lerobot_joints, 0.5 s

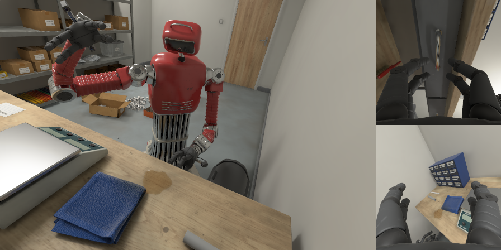R joints 58 75 20 128 -112 77 -33, 502 -429 481, 100 4 -7, 1 -91 -42, 126, tips 18 -74 147, 18 74 147, -18 74 147, -18 -74 147. L joints 38 -4 -36 95 -141 29 -26, 633 -178 54, 61 -79 -1, 1 -1 100, 35, tips 18 26 147, 18 -25 147, -18 -25 147, -18 25 147. Torso joints 198. Camera 1092 -345 578, -78 35 -52, 34 93 12
{"right_j1.pos": 57.8, "right_j2.pos": 75.0, "right_j3.pos": 20.3, "right_j4.pos": 128.4, "right_j5.pos": -112.1, "right_j6.pos": 76.7, "right_j7.pos": -33.1, "right_grip.pos": 100, "right_thumb_x.pos": 18.4, "right_thumb_y.pos": -73.8, "right_thumb_z.pos": 146.7, "right_index_x.pos": 18.4, "right_index_y.pos": 73.6, "right_index_z.pos": 146.7, "right_middle_x.pos": -18.4, "right_middle_y.pos": 73.6, "right_middle_z.pos": 146.7, "right_ring_x.pos": -18.4, "right_ring_y.pos": -73.6, "right_ring_z.pos": 146.7, "left_j1.pos": 38.1, "left_j2.pos": -3.9, "left_j3.pos": -35.7, "left_j4.pos": 94.9, "left_j5.pos": -140.6, "left_j6.pos": 28.8, "left_j7.pos": -26.0, "left_grip.pos": 28, "left_thumb_x.pos": 18.4, "left_thumb_y.pos": 25.9, "left_thumb_z.pos": 146.9, "left_index_x.pos": 18.4, "left_index_y.pos": -25.4, "left_index_z.pos": 146.5, "left_middle_x.pos": -18.4, "left_middle_y.pos": -25.4, "left_middle_z.pos": 146.5, "left_ring_x.pos": -18.4, "left_ring_y.pos": 25.4, "left_ring_z.pos": 146.5, "t1.pos": 198.0}

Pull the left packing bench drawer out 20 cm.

{"right_j1.pos": 57.8, "right_j2.pos": 75.0, "right_j3.pos": 20.4, "right_j4.pos": 128.4, "right_j5.pos": -112.1, "right_j6.pos": 76.7, "right_j7.pos": -33.2, "right_grip.pos": 100, "right_thumb_x.pos": 18.4, "right_thumb_y.pos": -73.8, "right_thumb_z.pos": 146.7, "right_index_x.pos": 18.4, "right_index_y.pos": 73.6, "right_index_z.pos": 146.7, "right_middle_x.pos": -18.4, "right_middle_y.pos": 73.6, "right_middle_z.pos": 146.7, "right_ring_x.pos": -18.4, "right_ring_y.pos": -73.6, "right_ring_z.pos": 146.7, "left_j1.pos": 44.3, "left_j2.pos": -8.9, "left_j3.pos": -37.2, "left_j4.pos": 82.7, "left_j5.pos": -138.9, "left_j6.pos": 24.1, "left_j7.pos": -28.3, "left_grip.pos": 28, "left_thumb_x.pos": 18.4, "left_thumb_y.pos": 25.0, "left_thumb_z.pos": 146.5, "left_index_x.pos": 18.4, "left_index_y.pos": -25.8, "left_index_z.pos": 146.6, "left_middle_x.pos": -18.4, "left_middle_y.pos": -25.8, "left_middle_z.pos": 146.6, "left_ring_x.pos": -18.4, "left_ring_y.pos": 25.7, "left_ring_z.pos": 146.6, "t1.pos": 198.1}
